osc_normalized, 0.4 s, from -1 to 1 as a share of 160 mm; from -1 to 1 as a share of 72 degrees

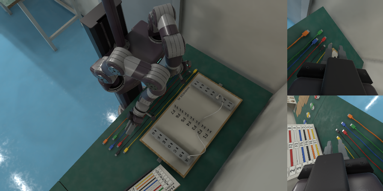R 240 -312 144, -1 -77 -64, -76 42 -50, 22. L 233 235 145, 1 77 -64, 76 41 50, 22. Base. Camera 613 -428 1305, -35 26 -90, 75 66 -10

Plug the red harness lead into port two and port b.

[-0.149, -0.280, -0.214, -0.037, 0.371, 0.293, 0.54, -0.105, 0.087, -0.210, 0.045, 0.369, -0.295, 0.54, 0.000, 0.000, 0.000]
